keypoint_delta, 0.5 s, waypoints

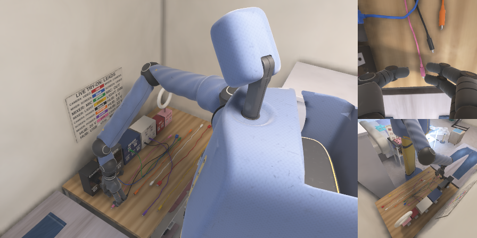R -296 1201 835, -2 100 -1, 79 1 -61, 34, tips 0 -29 159, 15 28 160, -15 27 160. Base. Camera 1234, 3 61 79, 100 -4 0

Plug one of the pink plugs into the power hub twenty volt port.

R508509497506499483497499514t500509498i500492498m500492498 B500500500
